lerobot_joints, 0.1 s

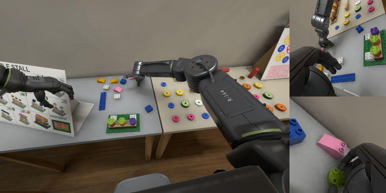R joints 88 10 -117 58 64 -49 76, 684 -68 -1, 0 0 -100, 99 -13 0, 16, tips 14 19 91, 15 58 91, 5 36 57, -8 34 51, -18 33 46. L joints 133 77 -125 122 114 -56 -21, 424 238 202, 0 0 -100, -50 87 0, 54, tips 12 -6 104, 20 -73 105, 6 -73 105, -8 -34 55, -18 -33 50. Torso joints 606. Base. Head -10 50. Camera 129 -12 522, 63 -11 -77, -17 -98 0
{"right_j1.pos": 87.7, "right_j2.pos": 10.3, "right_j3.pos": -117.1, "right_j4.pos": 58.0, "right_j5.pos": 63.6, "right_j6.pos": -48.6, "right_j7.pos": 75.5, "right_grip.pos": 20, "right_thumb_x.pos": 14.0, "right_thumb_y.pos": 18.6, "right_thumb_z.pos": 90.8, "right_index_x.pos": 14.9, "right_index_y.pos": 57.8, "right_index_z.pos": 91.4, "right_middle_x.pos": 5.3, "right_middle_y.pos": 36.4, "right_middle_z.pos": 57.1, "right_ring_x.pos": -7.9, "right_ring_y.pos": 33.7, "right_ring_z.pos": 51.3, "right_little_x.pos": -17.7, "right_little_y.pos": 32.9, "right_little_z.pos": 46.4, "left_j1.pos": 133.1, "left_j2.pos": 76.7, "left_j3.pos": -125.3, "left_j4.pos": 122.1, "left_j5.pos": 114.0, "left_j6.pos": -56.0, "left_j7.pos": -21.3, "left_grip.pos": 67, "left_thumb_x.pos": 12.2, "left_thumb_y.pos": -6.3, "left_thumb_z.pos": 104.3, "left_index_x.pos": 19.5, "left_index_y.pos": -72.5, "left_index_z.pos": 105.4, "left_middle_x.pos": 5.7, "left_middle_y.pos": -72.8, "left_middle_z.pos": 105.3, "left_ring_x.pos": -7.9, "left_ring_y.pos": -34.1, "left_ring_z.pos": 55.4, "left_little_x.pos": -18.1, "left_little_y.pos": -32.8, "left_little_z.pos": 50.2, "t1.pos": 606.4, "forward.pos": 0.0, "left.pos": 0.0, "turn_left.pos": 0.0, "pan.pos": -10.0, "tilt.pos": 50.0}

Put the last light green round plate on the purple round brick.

{"right_j1.pos": 93.1, "right_j2.pos": 13.1, "right_j3.pos": -116.1, "right_j4.pos": 65.0, "right_j5.pos": 65.3, "right_j6.pos": -52.7, "right_j7.pos": 76.1, "right_grip.pos": 1, "right_thumb_x.pos": 14.7, "right_thumb_y.pos": 26.8, "right_thumb_z.pos": 88.2, "right_index_x.pos": 16.3, "right_index_y.pos": 47.1, "right_index_z.pos": 87.4, "right_middle_x.pos": 5.3, "right_middle_y.pos": 36.4, "right_middle_z.pos": 54.1, "right_ring_x.pos": -7.9, "right_ring_y.pos": 33.7, "right_ring_z.pos": 49.3, "right_little_x.pos": -17.7, "right_little_y.pos": 33.9, "right_little_z.pos": 44.4, "left_j1.pos": 133.1, "left_j2.pos": 76.8, "left_j3.pos": -125.1, "left_j4.pos": 122.2, "left_j5.pos": 113.9, "left_j6.pos": -56.2, "left_j7.pos": -21.2, "left_grip.pos": 67, "left_thumb_x.pos": 12.3, "left_thumb_y.pos": -6.0, "left_thumb_z.pos": 104.3, "left_index_x.pos": 19.5, "left_index_y.pos": -72.7, "left_index_z.pos": 105.4, "left_middle_x.pos": 5.7, "left_middle_y.pos": -73.0, "left_middle_z.pos": 105.4, "left_ring_x.pos": -7.9, "left_ring_y.pos": -34.0, "left_ring_z.pos": 55.1, "left_little_x.pos": -18.0, "left_little_y.pos": -32.8, "left_little_z.pos": 50.3, "t1.pos": 606.4, "forward.pos": 0.1, "left.pos": 0.0, "turn_left.pos": 0.0, "pan.pos": -10.0, "tilt.pos": 50.0}
